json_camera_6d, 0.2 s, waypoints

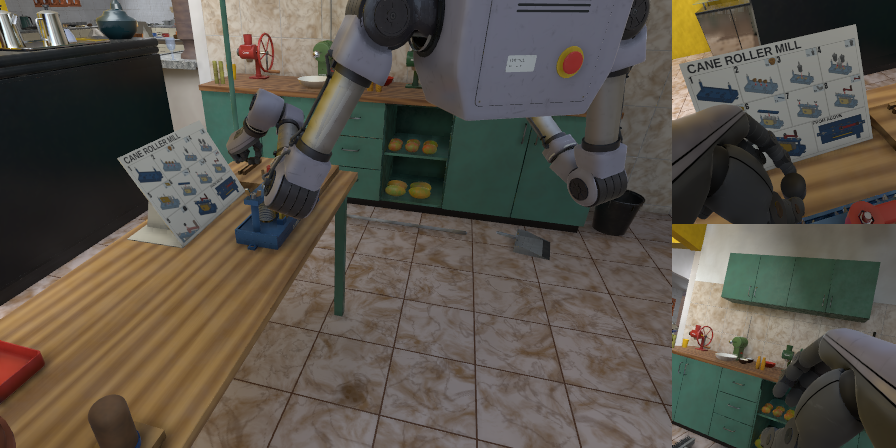R 464 -410 1277, -42 29 86, 18 -90 39, 29, tips 15 24 125, 22 69 125, 5 69 125, -13 69 121, -33 70 110. L -248 -187 1189, 13 60 79, 98 4 -19, 9, tips 15 -30 124, 22 -63 125, 5 -45 63, -12 -43 56, -28 -40 51. Base. Camera 645, 1 -88 -48
{"right": {"position": [0.464, -0.410, 1.277], "rotation": [-0.890, -0.321, -0.324, 0.184, -0.902, 0.390], "gripper": 0.029, "thumb": [0.015, 0.024, 0.125], "index": [0.022, 0.069, 0.125], "middle": [0.005, 0.069, 0.125], "ring": [-0.013, 0.069, 0.121], "little": [-0.033, 0.070, 0.110]}, "left": {"position": [-0.248, -0.187, 1.189], "rotation": [0.145, -0.801, 0.581, 0.981, 0.038, -0.192], "gripper": 0.009, "thumb": [0.015, -0.030, 0.124], "index": [0.022, -0.063, 0.125], "middle": [0.005, -0.045, 0.063], "ring": [-0.012, -0.043, 0.056], "little": [-0.028, -0.040, 0.051]}, "base": [0.000, 0.000, 0.000]}

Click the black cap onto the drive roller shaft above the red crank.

{"right": {"position": [0.464, -0.410, 1.277], "rotation": [-0.889, -0.321, -0.326, 0.183, -0.902, 0.391], "gripper": 0.029, "thumb": [0.015, 0.024, 0.125], "index": [0.022, 0.069, 0.125], "middle": [0.005, 0.068, 0.125], "ring": [-0.013, 0.068, 0.121], "little": [-0.033, 0.070, 0.110]}, "left": {"position": [-0.225, -0.204, 1.214], "rotation": [0.232, -0.795, 0.560, 0.958, 0.088, -0.271], "gripper": 0.000, "thumb": [0.017, -0.037, 0.122], "index": [0.022, -0.056, 0.123], "middle": [0.005, -0.045, 0.063], "ring": [-0.012, -0.043, 0.056], "little": [-0.028, -0.040, 0.052]}, "base": [0.000, 0.000, 0.000]}
